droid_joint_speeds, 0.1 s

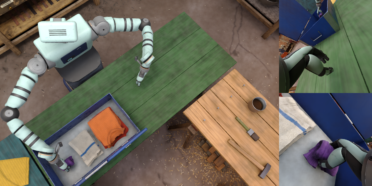R joints 81 82 -86 76 100 -37 27, 635 -457 28, 0 0 -100, 100 1 0, 22, tips 13 23 104, 18 57 105, 4 58 105. L joints 40 71 -21 113 111 -78 2, 492 249 73, 0 0 -100, -51 86 0, 24, tips 13 -21 104, 18 -58 106, 3 -58 105. Torso joints 157. Base. Camera 897 -112 1470, -23 21 -95, 63 78 2

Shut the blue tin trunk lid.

[0.00, 0.00, 0.00, 0.00, 0.00, 0.00, 0.00, 0.74, 0.000, 0.000, 0.000, 0.000, 0.000, 0.000, 0.000, 0.000, 0.000, 0.00, 0.00, 0.00, 0.00, 0.00, 0.00, 0.00, 0.70, 0.000, 0.000, 0.000, 0.000, 0.000, 0.000, 0.000, 0.000, 0.000, 0.000, 0.000, 0.000, 0.00]
